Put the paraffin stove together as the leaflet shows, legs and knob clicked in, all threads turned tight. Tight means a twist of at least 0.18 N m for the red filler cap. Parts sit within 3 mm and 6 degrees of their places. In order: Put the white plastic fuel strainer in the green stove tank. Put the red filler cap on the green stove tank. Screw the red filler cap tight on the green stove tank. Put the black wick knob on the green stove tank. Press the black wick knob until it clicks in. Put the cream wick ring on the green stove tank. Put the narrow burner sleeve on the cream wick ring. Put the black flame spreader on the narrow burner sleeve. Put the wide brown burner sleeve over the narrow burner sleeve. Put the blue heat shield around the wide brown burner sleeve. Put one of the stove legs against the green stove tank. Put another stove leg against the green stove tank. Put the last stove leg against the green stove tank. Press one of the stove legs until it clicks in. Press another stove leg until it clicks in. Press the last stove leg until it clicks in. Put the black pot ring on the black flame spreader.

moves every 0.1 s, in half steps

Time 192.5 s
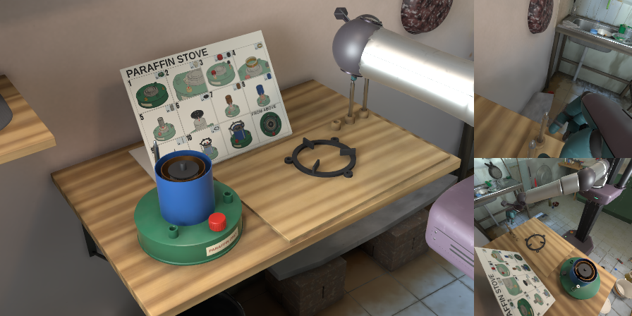C534 R574675606474591533579500561017t515524624i515569626m506543574r490541566l479539560e549604486

R497514503t500501500i500498500
R493530508t501505499i501493498m500500499r500500499l500500499
R492544512t500502500i500497499m500501500r500499500l500500499
R491548514t500505499i500495499m500500499r500500499
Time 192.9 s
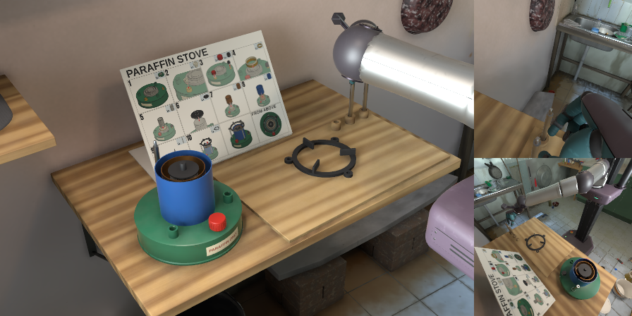C534 R573680607474591533579500561012t515527624i516565624m506544574r490540565l479539559e549607487

R491546514502502501500t501508499i501493499m500500497r500500497l500500497
R492544512t500502501i500499501m500500501r500500501l500500501
R492538510t499500501i499500501
R493532508t499501501i499500501m500500502
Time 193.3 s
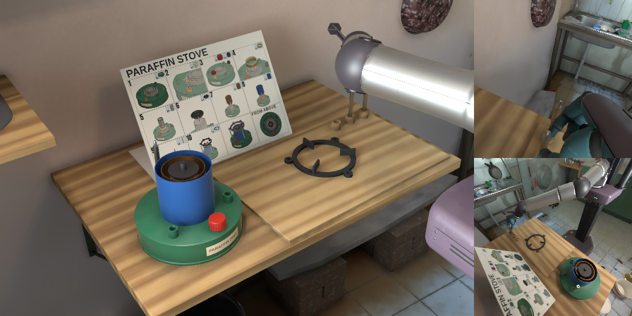C534 R571686609474590534580500561007t515531624i516562625m506544574r490540566l479539559e551614489

R496520505500500500500t500504500i500497500
Rt500505500i500496500
Rt500505500i500496500
R503500499t500502500i500499500
Rt500503499i500496499r500500499l500500499
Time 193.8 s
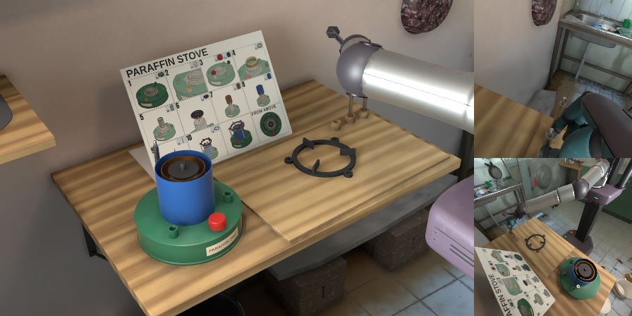C534 R571689610474590534580500561002t515535625i516559626m506544574r490540566l479539560e552616490

Rt500507497i501492497m500500497r500500497l500500498
Rt501510496i502489496l501500497
Rm500500497r500500497
Rt501511497m500500497r500500497l501501497
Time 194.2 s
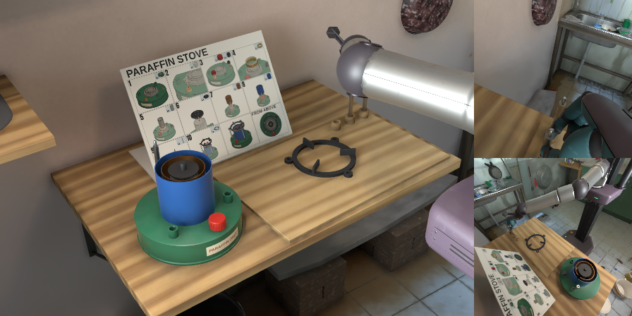C534 R571689610474591534580500561000t515536624i516557625m506544571r490540563l479539557e552616490

Rm500500497r500500497
R501496498m500500497r500500497l500500498
R501478498m500500497r500500497l500500498e497496497
R501456498500498500500e495478496
